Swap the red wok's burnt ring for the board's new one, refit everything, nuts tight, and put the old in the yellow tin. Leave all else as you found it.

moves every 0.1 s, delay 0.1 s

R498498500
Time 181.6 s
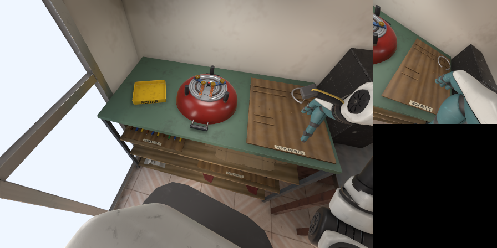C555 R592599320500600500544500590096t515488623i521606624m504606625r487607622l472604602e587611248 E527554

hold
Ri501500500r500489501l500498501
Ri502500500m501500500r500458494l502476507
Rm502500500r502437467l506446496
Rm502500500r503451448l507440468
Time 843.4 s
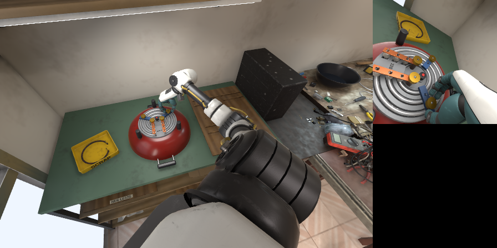C551 R475650394501600500400501493028t515525624i524568625m506568626r490540566l479539559e536603331 E449551

R499500499500455501500
R499500498500460500500
R500499497500472499500
R500499496500486499500i500501500
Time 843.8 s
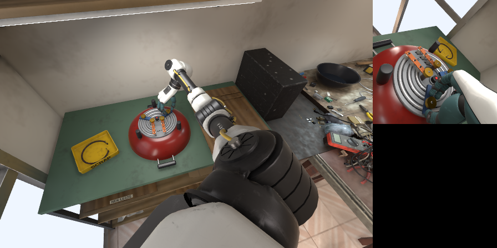C551 R475651394500600501421500439028t515525624i524567625m506568626r490540566l479539559e515595337 E449551

R502498497
hold
hold
Rt500505500i500495500m500494499
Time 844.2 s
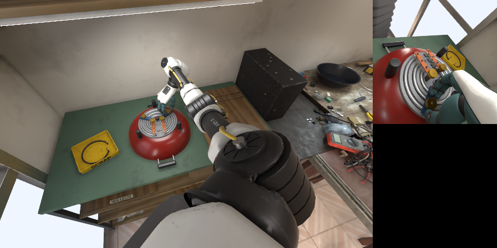C551 R475651394500600500425500434028t515525624i524569625m506568626r490540566l479539559e513594338 E449551

Ri500491500
Ri500496500m500495500
R500498498500501500500t500499500i500496500m500496500
R501498498500502500500t501509498i499497499m500497499r500500499l500500499
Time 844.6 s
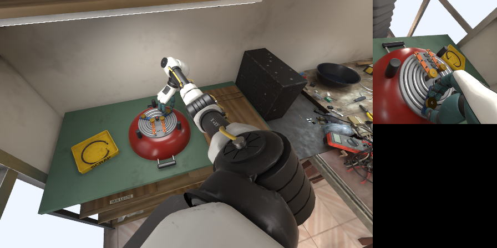C551 R475651394500600500425500434020t515528625i524563625m506563625r490540566l479539559e513594338 E449551

R501498498500503500500t502519494i498492497m499494496r500500497l500500497
R501498498501508500500t502520494i498492497m499493496
R500498498501515500500i498491497m500492497r500500497l501500497
R501498498501526500500t503519494i498490497m500492497r500500497
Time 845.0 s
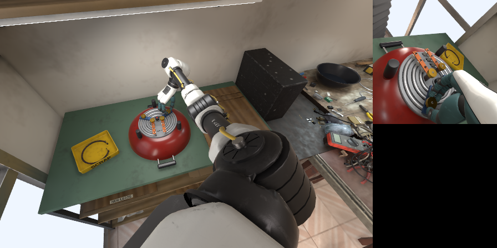C551 R475651394501600501420501440016t514531624i524562625m506562624r490540563l479540557e519597336 E449551

R501498498500536500500t503518494r500500497l501501498
R501498498500543501500t503519494r500500497l500500498
R500498498500546501500t504521492i498488496m500490496r500500497l500500498
R500498498500547501500t504525490i498486495m500488495l500500498
